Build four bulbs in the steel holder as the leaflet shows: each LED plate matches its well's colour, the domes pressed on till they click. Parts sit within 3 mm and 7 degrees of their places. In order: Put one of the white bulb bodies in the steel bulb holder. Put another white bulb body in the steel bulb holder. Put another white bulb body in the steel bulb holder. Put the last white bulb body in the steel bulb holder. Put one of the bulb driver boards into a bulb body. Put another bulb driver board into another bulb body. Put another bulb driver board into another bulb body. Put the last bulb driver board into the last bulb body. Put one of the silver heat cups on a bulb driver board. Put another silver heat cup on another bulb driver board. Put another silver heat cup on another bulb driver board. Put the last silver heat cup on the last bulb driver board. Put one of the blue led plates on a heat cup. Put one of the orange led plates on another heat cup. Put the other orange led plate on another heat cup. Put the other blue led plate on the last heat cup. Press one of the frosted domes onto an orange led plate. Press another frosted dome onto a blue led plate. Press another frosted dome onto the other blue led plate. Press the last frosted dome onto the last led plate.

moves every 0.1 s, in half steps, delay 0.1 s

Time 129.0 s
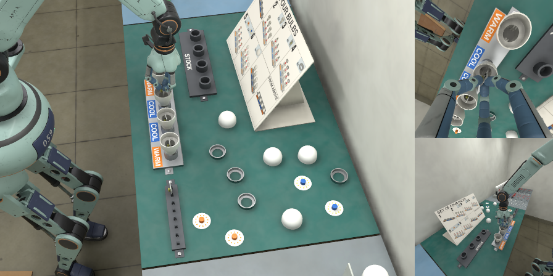C552 R460785529489599498598511515002t500489646i507505645m494505645e412658513

R500514500
hold
R500502500
hold
hold
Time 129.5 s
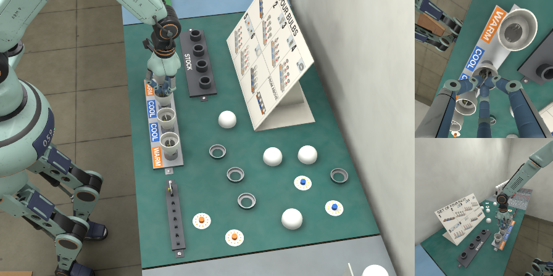C552 R460788529489599498598511515002t500489646i507505645m494505645e413659514

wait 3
Rt500505498i498497499m502497499
Rt500501499i501499500m499499500
Rt500497500i505502501m495502501
Rt500496500i506502501m493502501
Rt500496501i506502502m493502502
Rt500498500m496501501
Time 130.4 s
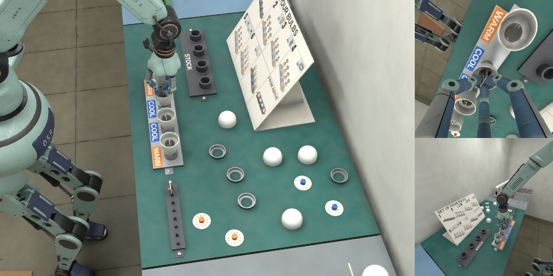C552 R460788529489599498598511515009t500486646i510506645m490506646e414659514

R500488500t500499500
R500464500
R502452483
R504454451501502497500
R508468423
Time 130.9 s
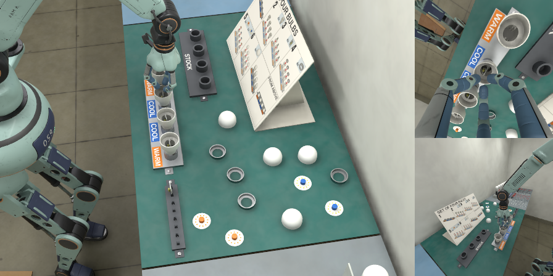C552 R460781528490599498598511515015t500484646i514508647m486507647e410655512

R511482403501500497500
R511496396500500496500
R509502393500500496500
R510506394500500496500
R511510392
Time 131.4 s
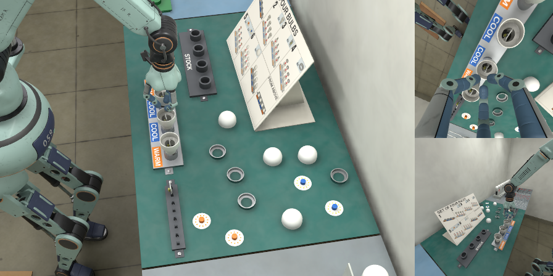C552 R463777502493600500599507515015t500484646i514508647m486507647e407652500

R510514394498500497500
R510516394500500496500
R510522394500500496500
R509528397500500496500
R510536402498500497500
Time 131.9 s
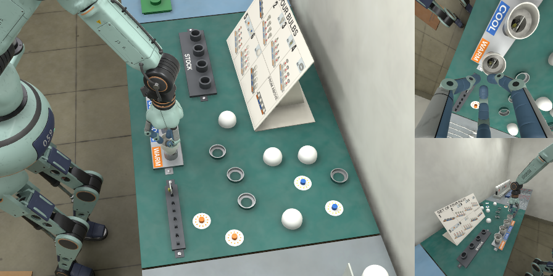C552 R466781472497600501599503515015t500484646i514508647m486507647e410656488

R510544406498500497500
R508548423500500496500
R503548454
R501536481
R501516495
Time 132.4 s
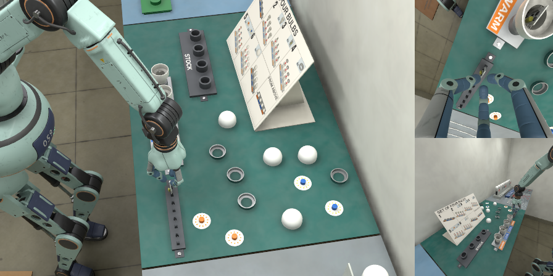C552 R468793450500600501599500515015t500484646i514508647m486508647e416666475

hold
hold
hold
hold
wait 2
R500506500498498501500
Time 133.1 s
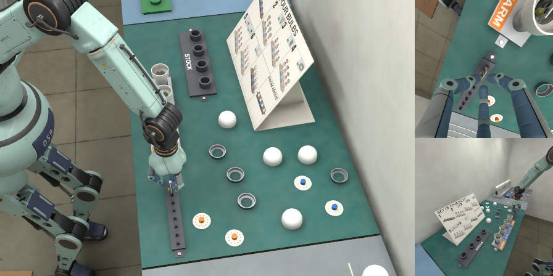C552 R469795449500600500599500515015t500484646i514508647m486507647e417667475

R501512502
R501522502
R500528500
R500518500
R500506500499500498500
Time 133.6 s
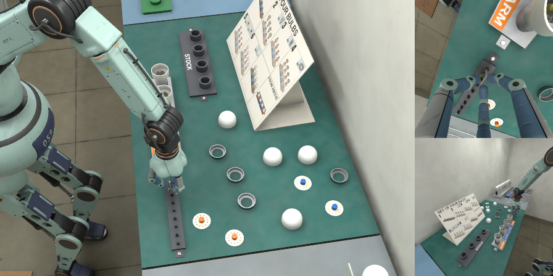C552 R469799450499600500599501516015t500484646i514508647m486507647e419670474

hold
hold
Rt500505500i495497500m505498500
hold
Rt500505500i495497500m505498500
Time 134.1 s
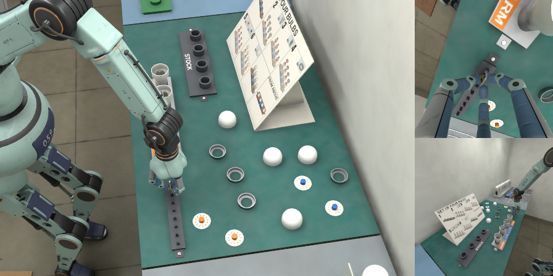C552 R469800450500600499599500516014t500485647i513507647m487507647e420670474

Rt500505500m505497500
Rt500502499i497498498m502498499
Rt500505497i493495495m506496496
Rt500508495i489493493m509493493
Ri492494495
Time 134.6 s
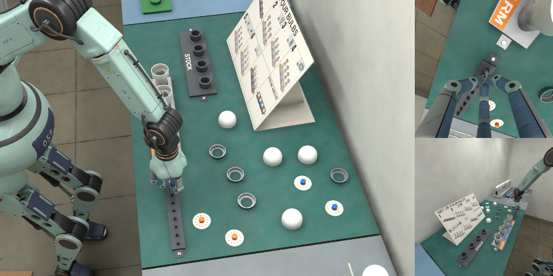C552 R469800449500600499599500516004t500488647i508505646m492506647e420670474

Ri492494495
hold
Rm507495496
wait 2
R500480500
R499460503
R498444517
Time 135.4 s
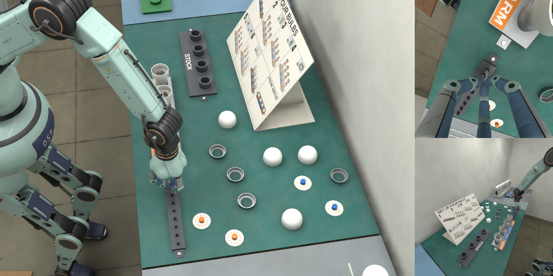C552 R469798450500600499599500516002t500489646i506505645m494505645e419669474

R496434537501500502500
R493434564500500504500
R490442587
R490450598
R489454599500500504500
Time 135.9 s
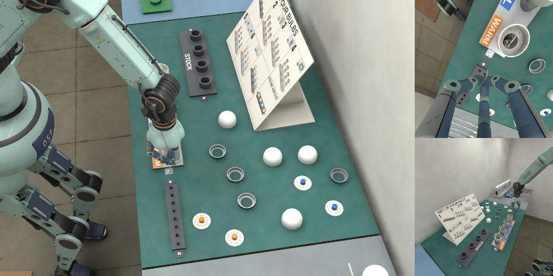C552 R467782463499600499599501516002t500489646i506505645m494505645e410657484

R489458599
R490460601
R489464604502500503500
R490466606
R490470606502500503500
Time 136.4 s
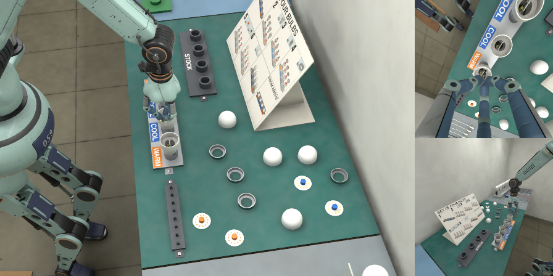C552 R464770491496600499599504515002t500489646i506505645m494505645e402649497

R488474607
R490478606502500503500
R489482608500500504500
R489492608
R488502611501500502500
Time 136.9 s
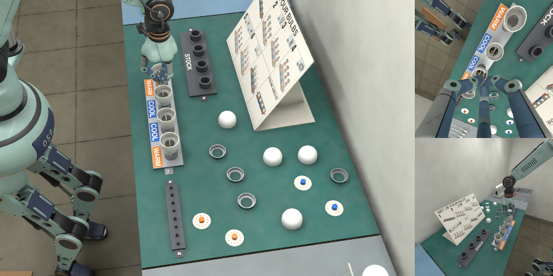C552 R460763521493600498599507515002t500489646i506505645m494505645e398647507

R489516608502500503500
R491534600
R493562578502500503500
R493580555
R496576528
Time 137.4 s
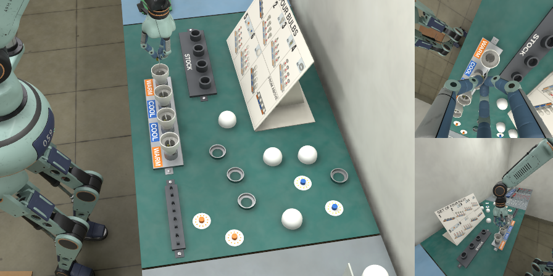C552 R457770549491600498598509515002t500489646i506505645m494505645e404652519

R498558508
R500532500
hold
hold
hold
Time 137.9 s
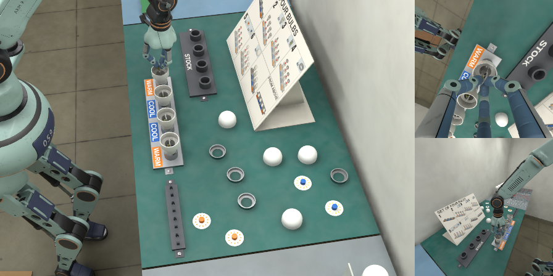C552 R456783553490600499598510515002t500489646i506505645m494505645e410658524

hold
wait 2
R498504501497500499500
R497508502495502499500
R497516502
R500520500
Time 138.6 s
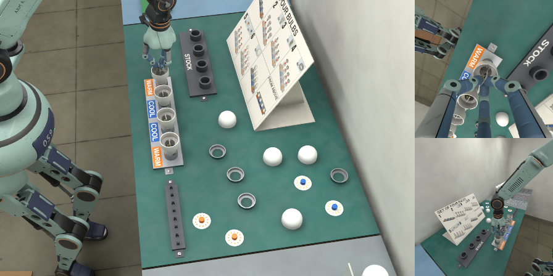C552 R456785553491600497599509514002t500489646i506505645m494505645e411659525

R502518499
R500514500
hold
R500502500
hold
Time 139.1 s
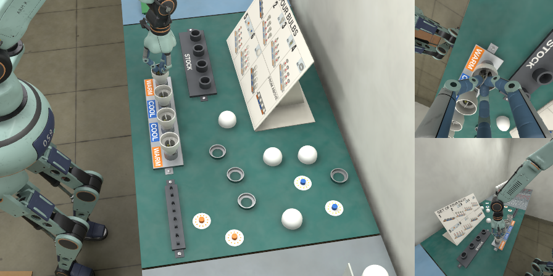C552 R456788553491600497599509514002t500489646i506505645m494505645e412661526

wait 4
Rt500504498i496497498m504497498
Rt500501500i499500500m501500500
Rt500498500i502501500m498501500
Rt500496500i504502500m496502500
hold
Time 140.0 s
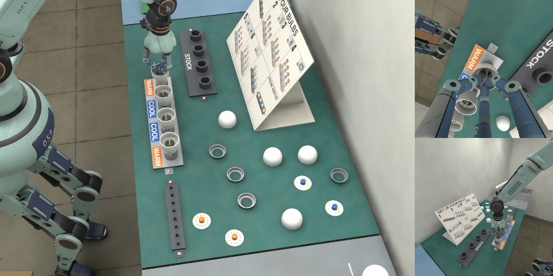C552 R456788553491600497599509514005t500487647i507506646m493506646e412661526

hold
Ri503501500m497501500
hold
R500488500i502501501m498500501
R500466500i502500501m498500501
